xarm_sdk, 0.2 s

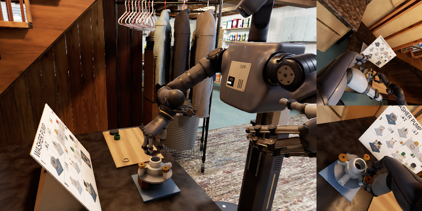R 488 51 882, 0 0 -100, 94 33 0, 16, tips 14 31 124, 24 61 126, 7 63 125, -11 43 56, -22 42 51. L 353 408 1144, 22 -97 -11, -88 -25 41, 96, tips 15 12 123, 21 -106 124, 4 -106 125, -13 -107 122, -28 -104 102. Base. Camera 696 717 1281, -29 -91 -29, -95 30 3
right.set_servo_cartesian([488.2, 50.7, 882.4, 179.9, -0.2, 109.4])
right.set_gripper_position(145)
right.move_thumb(14.4, 30.7, 124.2)
right.move_index(24.0, 60.9, 125.7)
right.move_middle(6.6, 63.2, 125.0)
right.move_ring(-10.5, 43.4, 55.6)
right.move_little(-22.1, 41.8, 51.0)
left.set_servo_cartesian([352.6, 407.5, 1143.7, 105.3, -64.6, -0.9])
left.set_gripper_position(850)
left.move_thumb(15.1, 12.0, 123.1)
left.move_index(21.1, -105.7, 124.2)
left.move_middle(4.0, -106.2, 125.3)
left.move_ring(-12.6, -106.9, 121.5)
left.move_little(-28.1, -104.4, 102.2)
base.move(0.0, 0.0, 0.0)

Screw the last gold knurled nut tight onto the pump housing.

right.set_servo_cartesian([488.4, 50.8, 878.4, 179.9, -0.2, 109.3])
right.set_gripper_position(12)
right.move_thumb(15.3, 44.8, 120.2)
right.move_index(22.4, 52.1, 122.9)
right.move_middle(6.0, 57.9, 123.0)
right.move_ring(-10.7, 43.7, 55.4)
right.move_little(-21.5, 41.2, 51.3)
left.set_servo_cartesian([352.6, 407.3, 1143.8, 105.3, -64.6, -0.9])
left.move_thumb(15.0, 12.0, 123.1)
